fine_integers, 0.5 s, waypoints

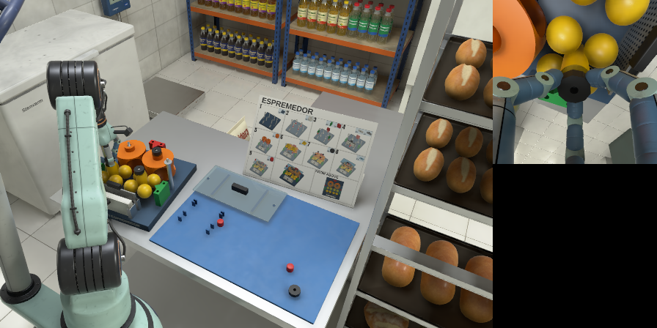R 349 369 149, 2 0 -100, -100 0 -2, 26, tips 0 -22 146, 18 10 145, -17 10 145. Base. Camera -308 -531 1022, 65 37 -66, 50 -87 1
34880,36896,14877,-22140,22080,-306,2551,0,-2161,14551,1818,1017,14523,-1711,1003,14523,0,0,0

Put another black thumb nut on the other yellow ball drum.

35168,36860,14766,-7612,30438,-383,1096,0,49,13357,-602,-856,12823,685,-713,12827,3,2,-1
